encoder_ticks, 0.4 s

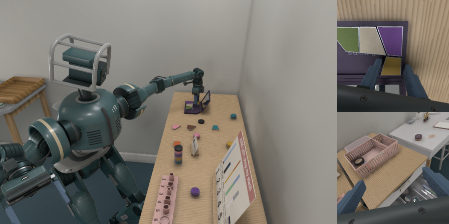R joints 2 63 49 141 -113 94 31, 376 -398 273, 88 -7 -46, -8 -100 0, 110. L joints 116 112 -98 48 -108 96 135, 83 802 26, 0 1 -100, -32 95 1, 43. Torso joints 259. Base. Camera 908 -534 831, -55 67 -50, 78 63 -1
2075,2766,2601,3657,765,3114,2405,110,3371,3317,934,2599,814,3137,3588,43,259,0,0,2048

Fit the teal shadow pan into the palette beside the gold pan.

2075,2767,2601,3657,766,3114,2405,110,3340,3307,996,2600,800,3171,3586,43,259,0,0,2048
